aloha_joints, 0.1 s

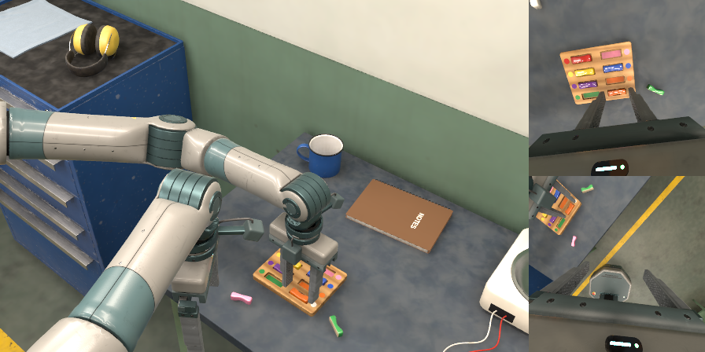R joints 104 15 -93 91 -77 91 -105, 603 -3 1071, 0 0 -100, 0 -100 0, 128. L joints 73 23 -65 66 68 -99 94, 751 203 891, -1 0 -100, 83 -55 -1, 55. Torso joints 704. Camera 768 -564 1889, -8 74 -67, 99 10 -1
[1.270, 0.402, -1.134, 1.143, 1.183, -1.732, 1.636, 0.43, 1.814, 0.264, -1.615, 1.581, -1.340, 1.589, -1.828, 1.00, 0.704]

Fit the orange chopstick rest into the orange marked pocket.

[1.268, 0.402, -1.133, 1.145, 1.182, -1.729, 1.636, 0.43, 1.814, 0.265, -1.615, 1.581, -1.340, 1.589, -1.828, 1.00, 0.704]
